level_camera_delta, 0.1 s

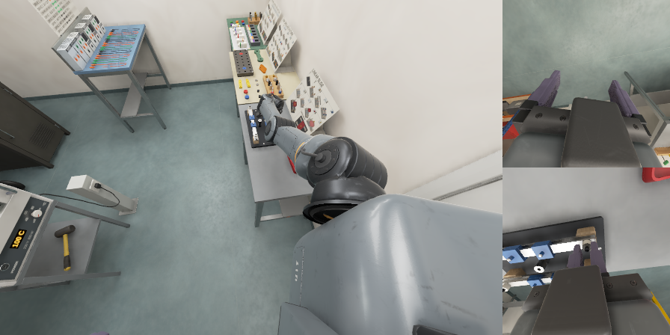R 129 806 730, 0 100 0, 17 0 -99, 19. L -469 702 -243, 0 100 0, 22 0 98, 94. Base. Head -77 60. Camera 1754, 0 87 50, 100 0 0

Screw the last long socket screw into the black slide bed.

R500501500500442500500 L500500500 B500500500 E500500
